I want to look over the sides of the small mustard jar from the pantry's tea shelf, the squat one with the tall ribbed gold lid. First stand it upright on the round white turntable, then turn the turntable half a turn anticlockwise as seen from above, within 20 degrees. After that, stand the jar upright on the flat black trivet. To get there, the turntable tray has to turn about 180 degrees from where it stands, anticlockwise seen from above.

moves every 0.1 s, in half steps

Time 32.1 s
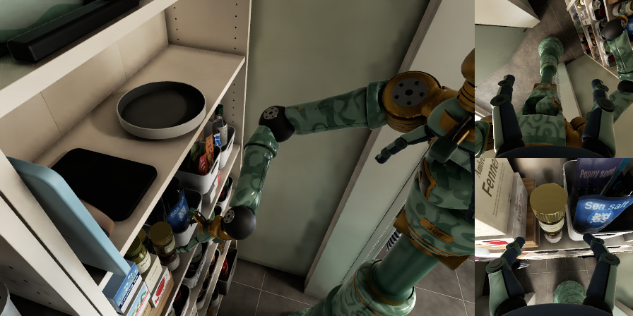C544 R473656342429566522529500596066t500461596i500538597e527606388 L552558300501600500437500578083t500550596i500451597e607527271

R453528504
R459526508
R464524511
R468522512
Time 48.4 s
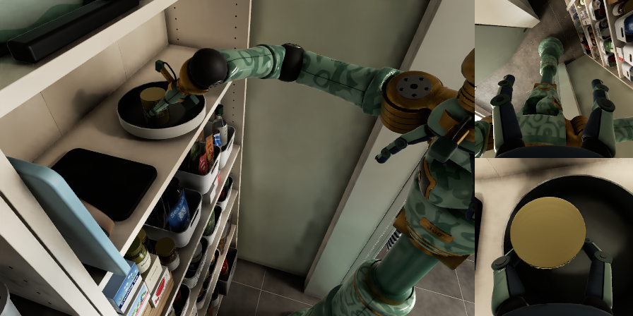C544 R459592381432568527536500593042t500470597i500524596e533579412 L552558300501600500437500578083t500550596i500451597e607527271

Rt500540480i500455464
R504496499t500541478i500453460
R504486501t500541476
R504474501
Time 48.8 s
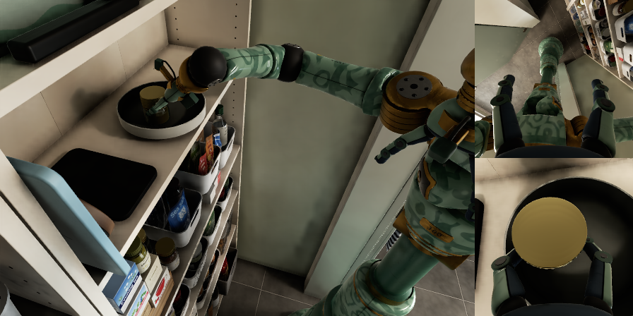C544 R459590381432568527536500593040t500472596i500524596e533579412 L551558300501600500437500578083t500550596i500451597e607527271

R505454494e488494487
R502442485500498500500e477492473
R488456454500494500500
R477480424501490502500
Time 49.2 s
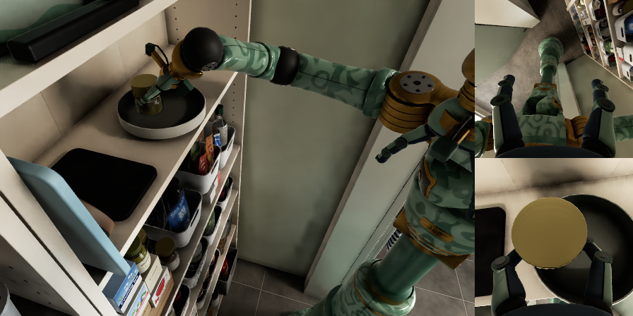C544 R457581374431568524533500594040t500472596i500524596e529578406 L552558301501600500437500578083t500550596i500451597e607527271

R470494409501490502500
R469498407500490500500
R469498407500488500500
R472500408501488502500
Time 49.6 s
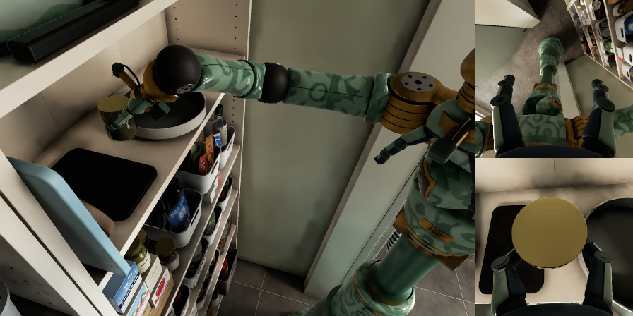C544 R449582353429568519525500597040t500472596i500524596e521579388 L551558300501600500437500578083t500550596i500451597e607527271

R474502414501490502500
R478504423500490500500
R484514442
R491524465500496500500
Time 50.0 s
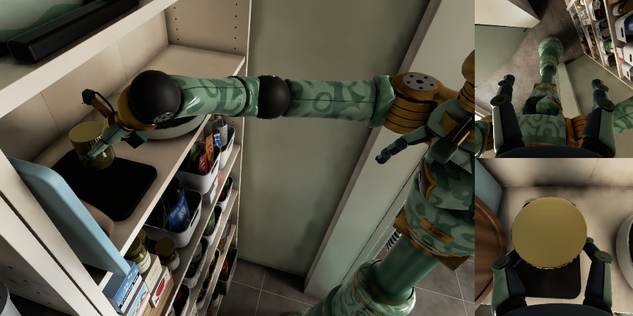C544 R443585338428568515520499598040t500472596i500524596e518578373 L552558300501600500437500578083t500550596i500451597e607527271

R499524484
R505516496
R507506502
R506500500
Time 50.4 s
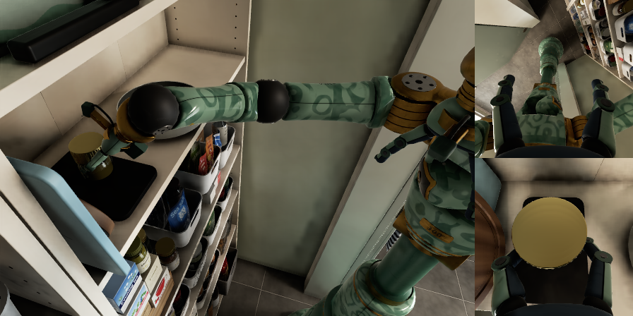C544 R443588337428568514519500598040t500472596i500524596e518580372 L552558301501600500437500578083t500550596i500451597e607527271

hold
hold
hold
hold
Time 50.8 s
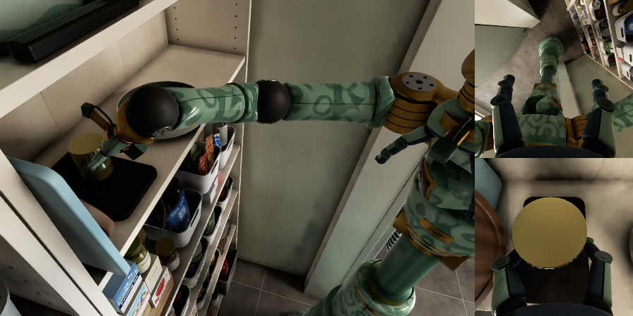C544 R443588337428568514519499598040t500472596i500524596e518580372 L552558300501600500437500578083t500550596i500451597e607527271

R507496502
hold
hold
hold
R506506500
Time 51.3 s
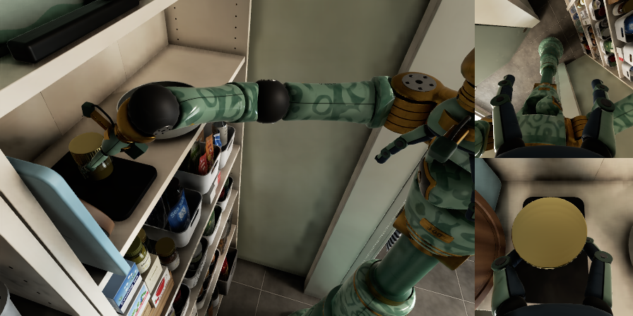C544 R443588337428568514519500598040t500472596i500524596e518580372 L552558300501600500437500578083t500550596i500451597e607527271

R506516500
R507518502
R507514502
R506506500
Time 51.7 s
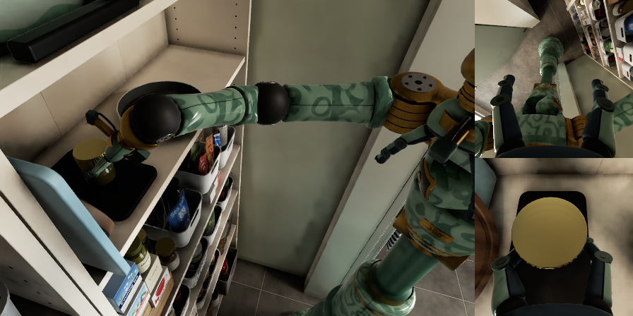C544 R443592337428568514519500598040t500472596i500524596e518582373 L551558300501600500437500578083t500550596i500451597e607527271

hold
R504500499
hold
Rt500533485i500457474
Rt500513498i500481496
Rt500499500i500501500
Rt500496500i500502500
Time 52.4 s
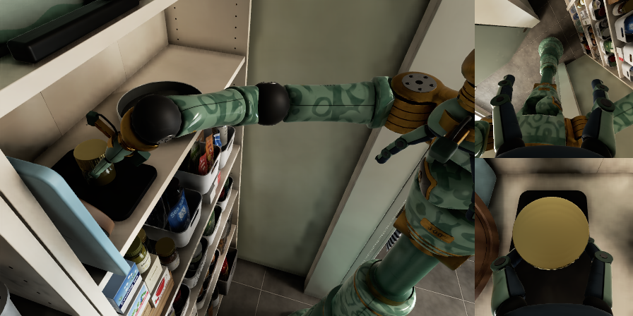C544 R443592337428568514519500598043t500472596i500526597e518582373 L552558300501600500437500578083t500550596i500451597e607527271

Rt500494500i500504499
Rt500484500i500517500
Rt500484500i500522499
Rt500489500i500516500
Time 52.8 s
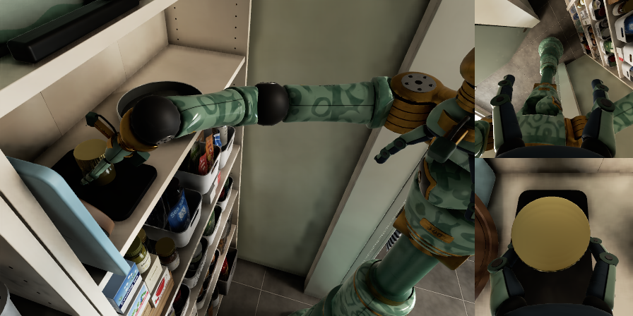C544 R443592337428568514519500598070t500458596i500539597e518582373 L551558300501600500437500578083t500550596i500451597e607527271

Ri500506500
hold
Ri500499500
hold
R506498500
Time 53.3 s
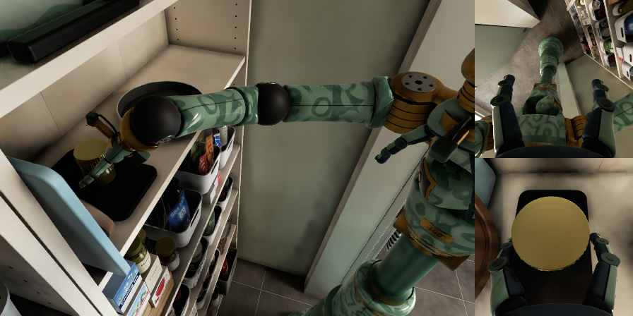C544 R443592337428568514519500598080t500454596i500545597e518582373 L552558300501600500437500578083t500550596i500451597e607527271

R516494497
R528488496
R548480492
R566474490
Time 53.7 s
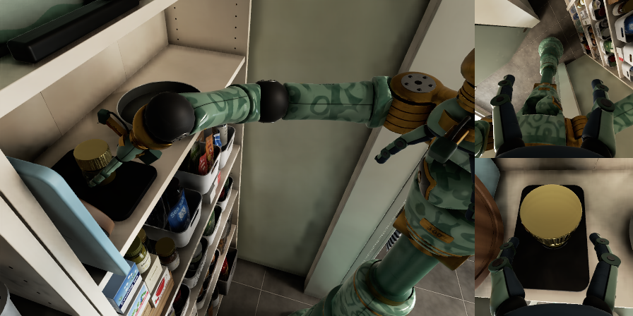C544 R450590336428568514519500598080t500454596i500545597e519582376 L552558300501600500437500578083t500550596i500451597e607527271

R574470488
R573468486e501482516
R565472486e500474515
R553480490e501478510
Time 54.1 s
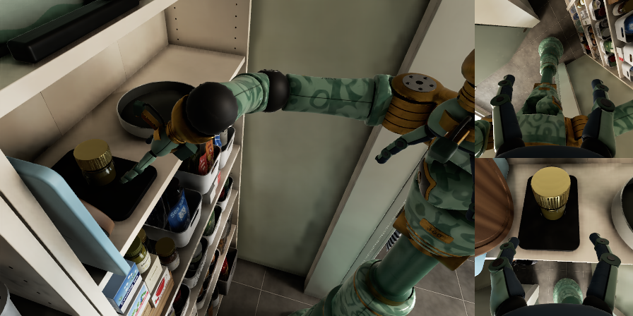C544 R464584333428568514519500598080t500454596i500545597e519579380 L552558300501600500437500578083t500550596i500451597e607527271

R536486495e500484506
R522490497
R514494498
hold
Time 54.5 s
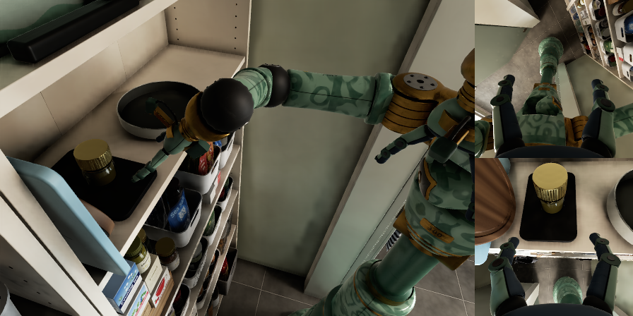C544 R468582333428568514519500598080t500454596i500545597e519577382 L552558300501600500437500578083t500550596i500451597e607527271

hold
hold
hold
hold
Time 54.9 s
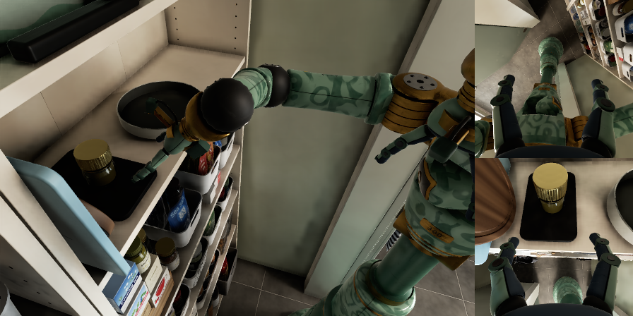C544 R468582333428568514519500598080t500454596i500545597e519577382 L552558300501600500437500578083t500550596i500451597e607527271

R504498499
hold
R504498499
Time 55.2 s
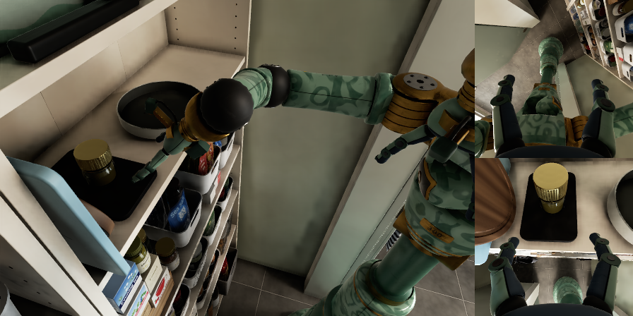C544 R467582333428568514519500598080t500454596i500545597e519577381 L552558300501600500437500578083t500550596i500451597e607527271

hold
hold
hold
hold
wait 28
done
